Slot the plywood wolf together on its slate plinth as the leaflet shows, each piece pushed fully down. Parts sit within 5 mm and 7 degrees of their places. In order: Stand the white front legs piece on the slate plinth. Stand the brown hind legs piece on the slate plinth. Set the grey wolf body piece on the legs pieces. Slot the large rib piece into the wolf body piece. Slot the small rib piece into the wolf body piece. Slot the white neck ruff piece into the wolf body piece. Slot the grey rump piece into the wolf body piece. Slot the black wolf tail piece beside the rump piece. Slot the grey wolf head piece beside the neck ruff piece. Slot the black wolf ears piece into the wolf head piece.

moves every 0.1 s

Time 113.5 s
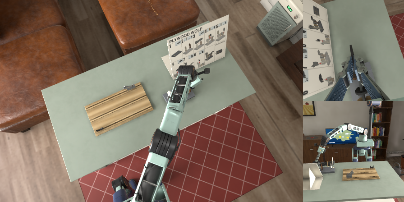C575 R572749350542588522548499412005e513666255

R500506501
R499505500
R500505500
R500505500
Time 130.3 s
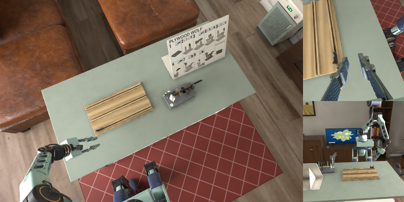C575 R419764260548584525544501410030e427635211

R500500500
R500499500500500501500
R499500501
R498501505
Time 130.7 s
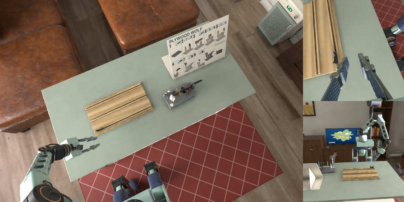C575 R419764261547585525544502410030e428635211

R496501510
R492501516
R489502521
R488504525
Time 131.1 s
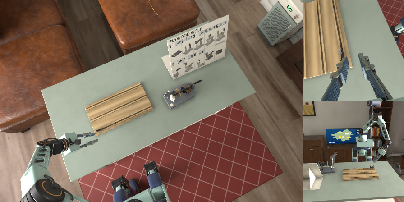C575 R415765268547585524544501410030e426638214

R488506527
R492513523
R497520517500499501500
R502524509e496515512
